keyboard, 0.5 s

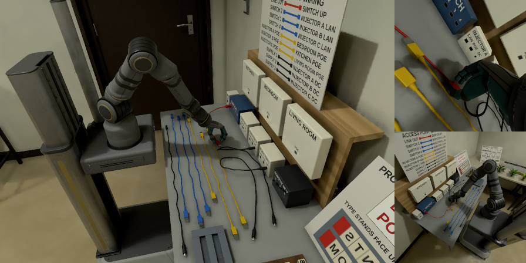R 44 685 894, 4 99 -13, 96 0 28, 23, tips 13 22 104, 20 57 105, 5 57 105. Base. Camera 1455, -4 58 82, 100 7 0

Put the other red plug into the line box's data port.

> d1 f3 x3 thumb 0 4 0 index 0 -3 0 middle 0 -2 0
